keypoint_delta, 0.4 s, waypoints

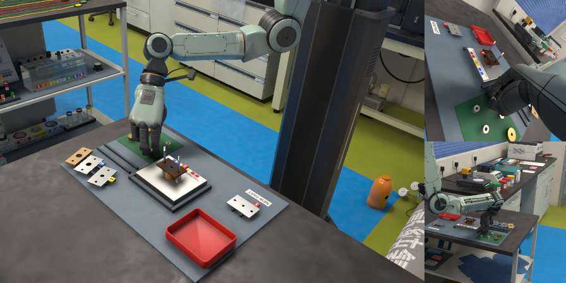R -112 614 869, 0 100 0, -14 0 -99, 6, tips 20 42 149, 31 67 150, 8 68 150, -13 52 68. Base. Camera 641, 4 56 83, 100 -8 0

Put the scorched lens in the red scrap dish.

R500491500504500526496500474t500486500i500515500m500514500r500498506 B500500500
